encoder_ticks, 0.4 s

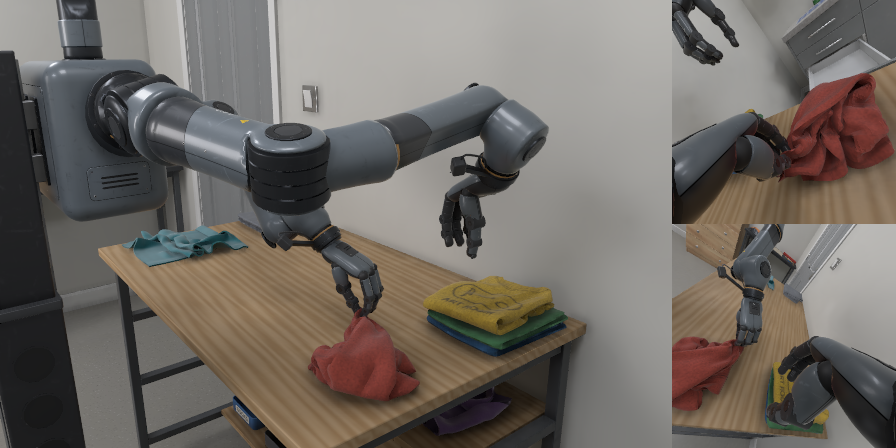R joints 15 79 -6 90 113 -83 -64, 506 -448 1026, -1 0 -100, 34 94 -1, 44, tips 17 17 124, 26 77 125, 6 77 124, -15 77 121. L joints 77 12 -106 87 27 -29 70, 433 -249 853, 3 -9 -100, -43 90 -10, 0, tips 18 -51 121, 25 -67 123, 6 -61 126, -14 -59 121. Torso joints 711. Base. Camera -201 -1061 1335, 56 78 -29, 81 -59 -2
2219,2949,1980,3070,3334,1106,1318,44,17,17,124,26,77,125,6,77,124,-15,77,121,2921,2181,846,3043,2355,1714,2842,0,18,-51,121,25,-67,123,6,-61,126,-14,-59,121,711,0,0,2048

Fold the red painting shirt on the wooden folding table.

2219,2948,1980,3070,3334,1107,1317,43,17,17,124,26,77,125,6,78,124,-15,78,121,2951,2255,874,3144,2327,1688,2871,0,23,-82,100,24,-51,118,6,-44,118,-14,-60,121,712,0,0,2048
